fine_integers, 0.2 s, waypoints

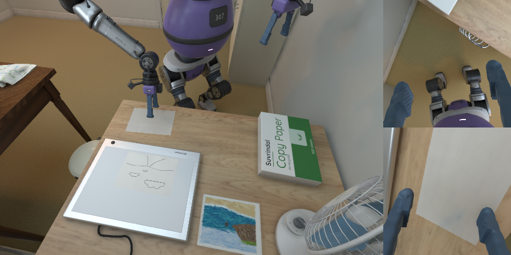R 336 -498 691, 28 -24 -93, -72 59 -37, 87. L 528 -57 978, 0 0 -100, 0 -100 0, 100. Camera 891 -687 1298, -49 36 -80, 58 82 1
33612,-49765,69070,-12530,26627,-5119,8738,52754,-5736,97793,-31413,-14,18,10000

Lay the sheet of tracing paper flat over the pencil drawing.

29272,-47785,67971,-12952,26834,-4232,8989,52759,-5740,97794,-31414,-14,9,10000
